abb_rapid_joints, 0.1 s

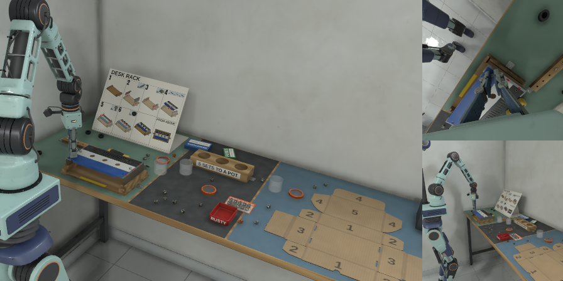R joints -24 31 -7 119 7 31 50, 429 126 87, 0 0 -100, 63 78 0, 9. Torso joints 427. Base. Camera -780 -921 962, 83 33 -45, 41 -91 9
MoveAbsJ [-23.8,31.1,-7.3,119.0,7.4,30.5,50.2], vmax, fine, tool0;
g_MoveTo 9.2;
Set_torso [426.7];
Set_base [0.0,0.0,0.0];

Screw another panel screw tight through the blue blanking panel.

MoveAbsJ [-30.3,31.6,-14.7,119.2,14.3,30.9,71.9], vmax, fine, tool0;
g_MoveTo 0.1;
Set_base [0.0,-0.1,0.0];
